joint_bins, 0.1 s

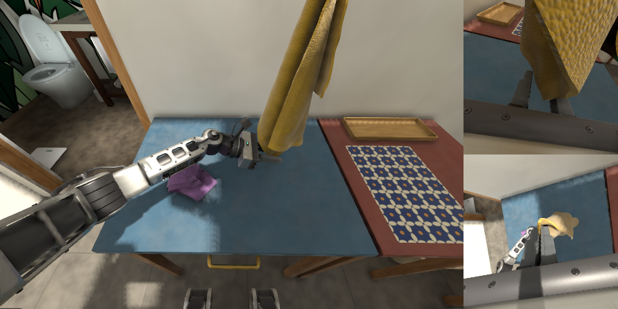R joints 130 35 -79 77 -73 101 51, 471 -151 677, 43 24 -87, 5 -97 -24, 4. L joints 47 11 -67 66 -60 42 -82, 468 -140 199, -1 -96 -29, -100 1 0, 26. Torso joints 437. Base. Head 0 50. Camera 117 0 623, 64 0 -77, 0 -100 0

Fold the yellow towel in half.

128 128 128 128 128 128 128 1 128 128 128 128 128 128 128 37 128 128 128 128 128 128
